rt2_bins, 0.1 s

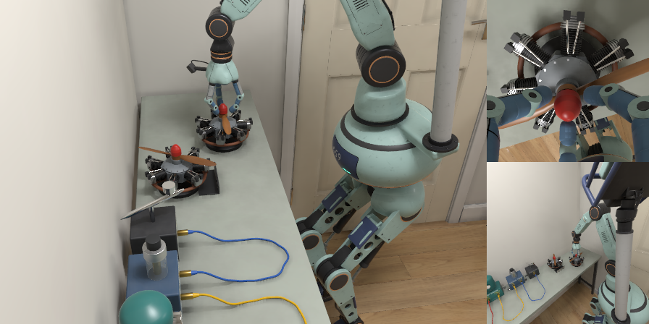R 373 -158 923, 0 0 -100, -89 -45 0, 36, tips 0 -26 146, 22 13 146, -23 13 146. Base. Camera 762 1075 1618, -28 -77 -57, -94 35 0

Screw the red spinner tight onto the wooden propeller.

0 128 128 128 129 128 173 189 128 128 128 128 128 128 128 128 128 128 128 128
